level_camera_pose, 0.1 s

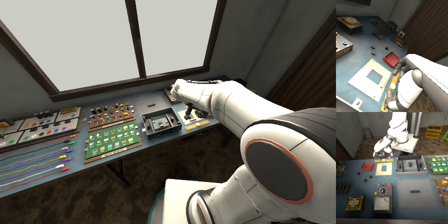R 173 549 494, -2 100 0, 92 2 40, 32, tips 22 29 159, 22 104 161, 9 62 105, -14 57 94, -30 55 85. Base. Head 4 45. Camera 606, 0 71 70, 100 0 0
R543637373498600500592502540032t500500500i500500500m500500500r500500500l500500500 B500500500 E500500

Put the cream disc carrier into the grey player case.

R546642374499600500593501538033m501500500l501500500
